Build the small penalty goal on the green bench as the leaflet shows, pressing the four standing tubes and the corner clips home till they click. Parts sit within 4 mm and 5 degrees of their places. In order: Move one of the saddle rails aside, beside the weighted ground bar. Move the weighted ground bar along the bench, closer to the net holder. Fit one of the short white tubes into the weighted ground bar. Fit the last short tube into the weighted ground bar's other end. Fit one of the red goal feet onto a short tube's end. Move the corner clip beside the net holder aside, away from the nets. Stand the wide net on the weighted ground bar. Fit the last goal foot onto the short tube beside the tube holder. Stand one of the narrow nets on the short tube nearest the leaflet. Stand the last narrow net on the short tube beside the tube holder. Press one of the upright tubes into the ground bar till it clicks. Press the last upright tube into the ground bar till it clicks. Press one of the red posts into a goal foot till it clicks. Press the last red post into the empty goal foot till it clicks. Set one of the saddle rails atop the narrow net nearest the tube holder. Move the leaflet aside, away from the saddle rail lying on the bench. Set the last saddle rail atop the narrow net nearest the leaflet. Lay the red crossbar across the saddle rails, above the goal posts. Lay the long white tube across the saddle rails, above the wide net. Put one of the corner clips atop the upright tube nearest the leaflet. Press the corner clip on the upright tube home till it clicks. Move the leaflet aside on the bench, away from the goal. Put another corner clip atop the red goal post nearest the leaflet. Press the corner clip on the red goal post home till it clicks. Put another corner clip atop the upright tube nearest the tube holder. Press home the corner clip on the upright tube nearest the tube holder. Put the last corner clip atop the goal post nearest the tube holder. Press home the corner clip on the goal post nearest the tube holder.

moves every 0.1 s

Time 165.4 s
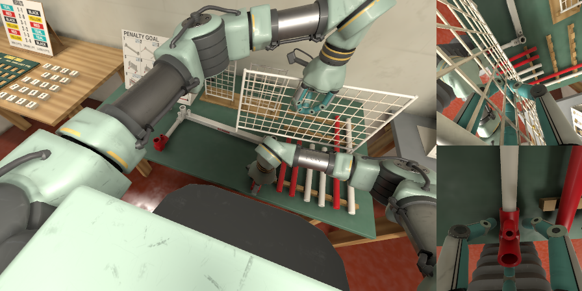C556 R539670318500600500558500418052t500466647i529517646m471517646e598591285 L562592342500600500527500596000t500506646i506499646m496499645e493545335 E520556

Rm501499500
R499499499
R499495498 L495500502
R498485496 L487502509500501500500
R497473495 L475506519500502500500
R497461496m499500500e506482506 L463510529500503500500
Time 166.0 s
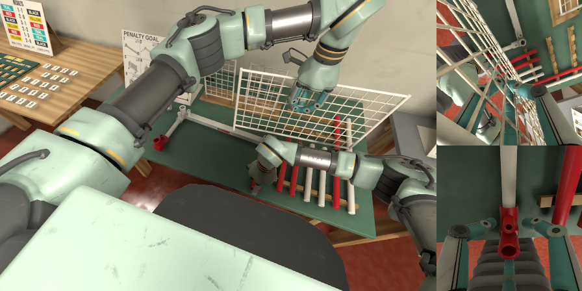C556 R539666318500600500558500418051t500466647i529517646m471517646e599589286 L559593345500600500528500596000t500506646i506499646m496499645e490545337 E520556

R503453496500503499500m499500500 L454513537500504499500
R515448494500507499500 L449515542500504499500
R529445490499512500500 L448515543500504500500
R541445486499517500500 L448516543501504500500
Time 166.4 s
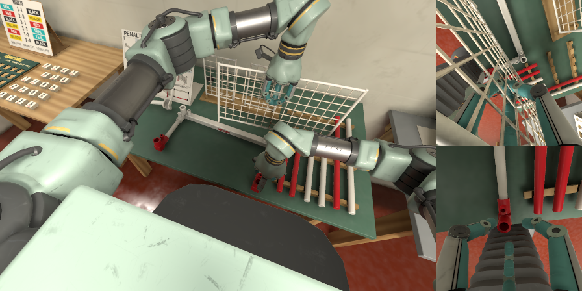C556 R544649316500600500552500415052t500466647i529517646m470517646e606579285 L543598360500600500533500594000t500506646i506499646m496499645e475548342 E520556

R547445483499520500500 L449515542501505500500
R549446482500521500500 L449515541501505500500e465512506
R550445482500521500500 L450514540500504500500e470510504
R550445482500521500500 L451514539500504500500
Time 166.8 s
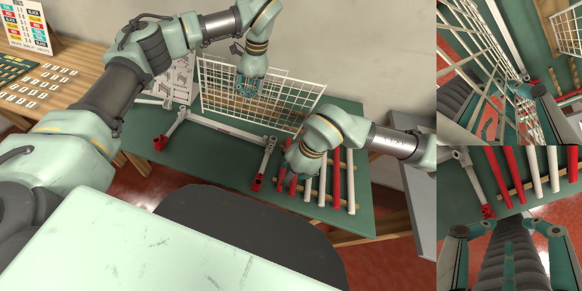C556 R560629310500600501529501404052t500466647i529517646m470517646e621568275 L525604375500600500538500592000t500506646i506499646m496499645e460552345 E520556

R550445482499521499500 L453514538501504500500
R549446482499520499500 L456515537501504500500
R549446482499520500500 L463519530501503500500
R549446482499521500500 L475524520
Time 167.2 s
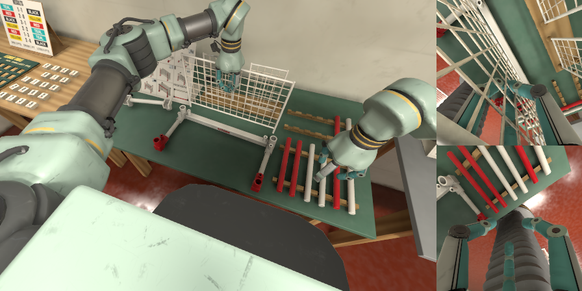C556 R576613305500600500507500400052t500466647i529517646m470517646e633555260 L511609387500600500542499591000t500506646i506499646m496499645e452553346 E520556

R550445482499521500500 L487523509
R550445482499521499500 L495514503
R549445482500520500500
R548447482500520500500
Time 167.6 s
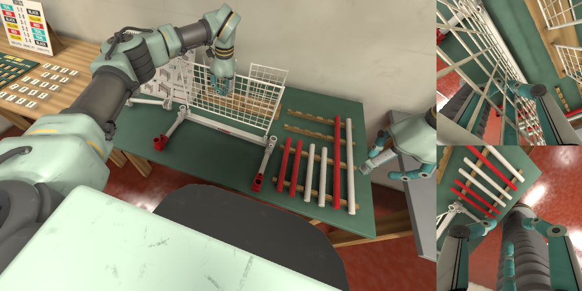C556 R596591298500600500479500402052t500466647i529517646m470517646e640544244 L506617391500600501543499590000t500506646i506499646m496499645e451557345 E520556

R543451484500519500500 L499498498
R536460487499516499500
R524471491499511499500
R512484495
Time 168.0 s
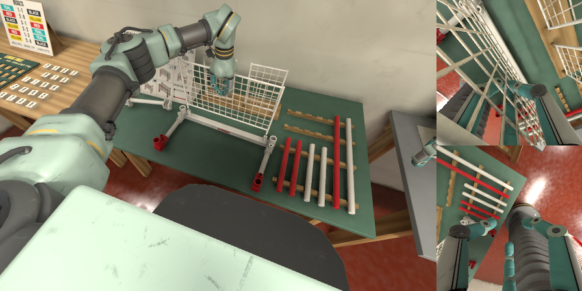C556 R610577294500600500459500409052t500466647i529517646m470517646e642537234 L506617391500600501543499590000t500506646i506499646m496499645e451557346 E520556

hold
hold
R499499499
hold
hold
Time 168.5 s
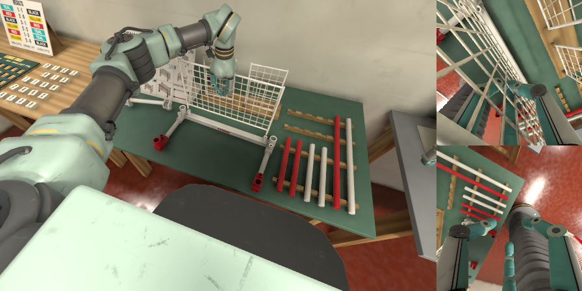C556 R611575293500600499458499409052t500466647i529517646m470517646e642536233 L506617391500600501543499590000t500506646i506499646m496499645e451557345 E520556

hold
hold
L499498498
hold
hold
L499498499
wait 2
L499500499500501500500
L498502499
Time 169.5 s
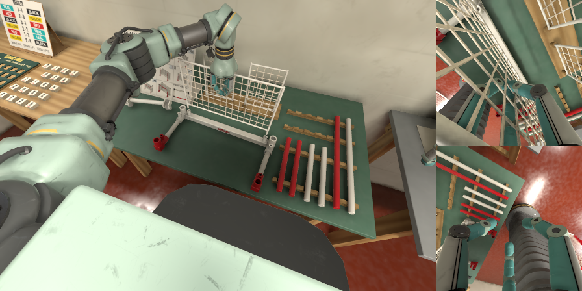C556 R611575293500600499458499409052t500466647i529517646m470517646e642536233 L506617391500600501543499590000t500506646i506499646m496499645e451557345 E520556

L498505498
L498505498
L498505498
L499505499
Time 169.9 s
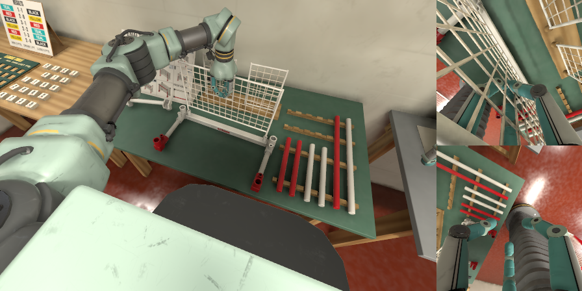C556 R611575293500600499458499409052t500466647i529517646m470517646e642536233 L506619391500600501544499590000t500506646i506499646m496499645e451558345 E520556

L499505499
L499505499
L499505499
L498505499
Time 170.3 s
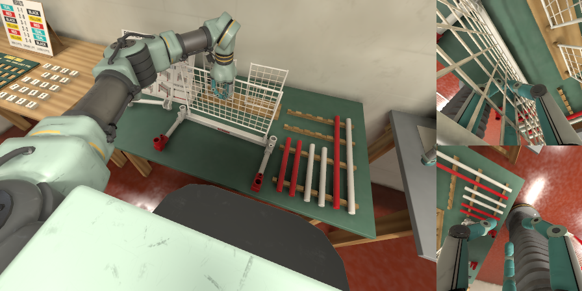C556 R611575293500600499458499409052t500466647i529517646m470517646e642536233 L506621391500600501544499590000t500506646i506498646m496499645e451560345 E520556

L498504499
L498504499
L499505499
L499505499
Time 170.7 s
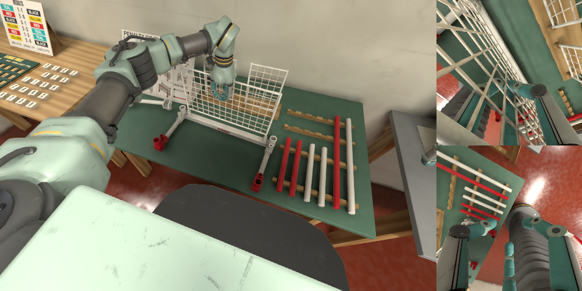C556 R611575293500600499458499409052t500466647i529517646m470517646e642536233 L506624391500600501544499590000t500506646i506498646m496499645e451561345 E520556

L499505498
L499504498
L499503498
hold
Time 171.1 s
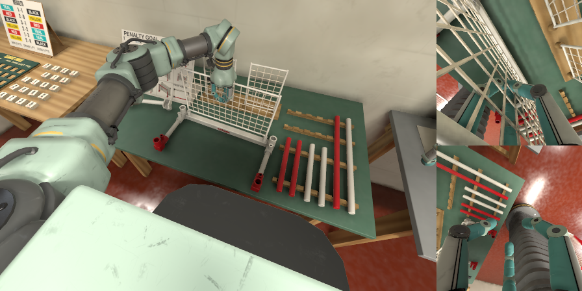C556 R611575293500600499458499409052t500466647i529517646m470517646e642536233 L506626391500600501544499590000t500506646i506498646m496499645e451562345 E520556

hold
L499499499
hold
Lt500482488
Lt500491493i483508487m515507488
Lt500512499i505495497m493495498
Lt500527501i522485501m477485501
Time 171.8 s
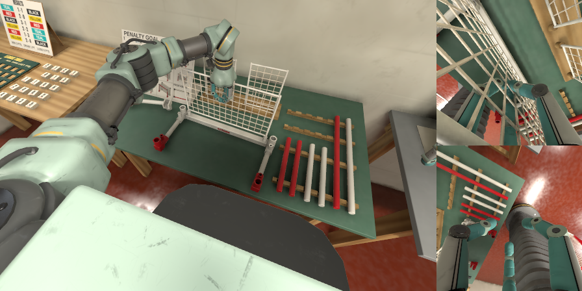C556 R611575293500600499458499409052t500466647i529517646m470517646e642536233 L506626391500600501544499590000t500508645i507498645m495498645e451562345 E520556

Li524484502m475485502
Lt500519502i521488503m476487503
Lm488494501
Li504498500m496498500
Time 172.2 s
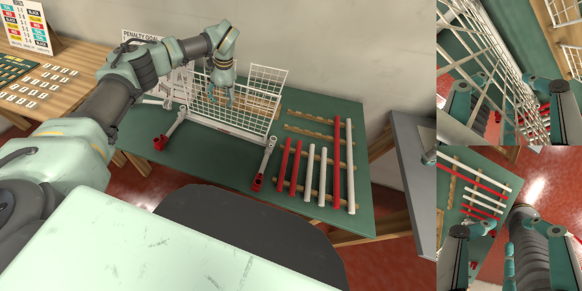C556 R611575293500600499458499409052t500466647i529517646m470517646e642536233 L506626391500600501544499590053t500534647i530483647m469483647e451562345 E520556

hold
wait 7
L499499499
L499490498
L498479497
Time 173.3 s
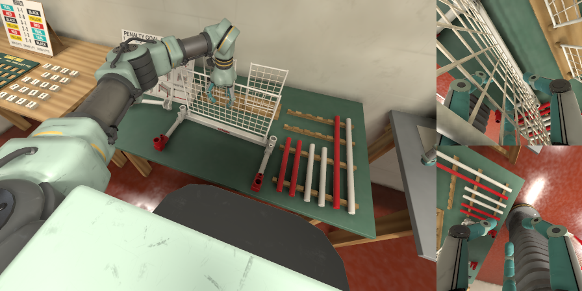C556 R611575293500600499458499409052t500466647i529517646m470517646e642536233 L506625391500600501544499590055t500536647i531482647m469482647e451562345 E520556

L498465497
L497457497
L498450497
L497448496
